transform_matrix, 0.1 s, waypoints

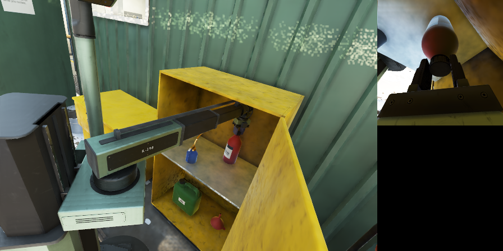R 746 442 250, 0 0 -100, 100 5 0, 36. Base. Camera 148 -483 809, 23 85 -48, 97 -18 14
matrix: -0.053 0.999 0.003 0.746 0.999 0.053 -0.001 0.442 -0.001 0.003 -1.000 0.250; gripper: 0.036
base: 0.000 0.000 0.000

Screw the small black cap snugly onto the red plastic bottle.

matrix: -0.051 0.999 0.002 0.749 0.999 0.051 -0.001 0.444 -0.001 0.002 -1.000 0.246; gripper: 0.048
base: 0.000 0.000 -0.001
